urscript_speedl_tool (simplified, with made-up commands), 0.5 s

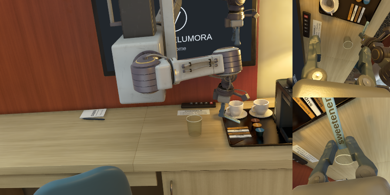R 259 569 1149, -11 99 12, -32 8 -94, 16. L 356 304 1293, 0 100 0, -12 0 -99, 72. Base. Camera 708, -4 38 93, 99 11 0

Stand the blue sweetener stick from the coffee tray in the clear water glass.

right: speedl(in_tool([-0.149, -0.028, -0.032, 0.08, -0.60, 0.29]), a=5)
right: rq_move(210)
left: speedl(in_tool([0.000, 0.000, 0.000, 0.00, 0.00, 0.00]), a=5)
left: rq_move(0)
set_base([0.000, 0.000, 0.000])
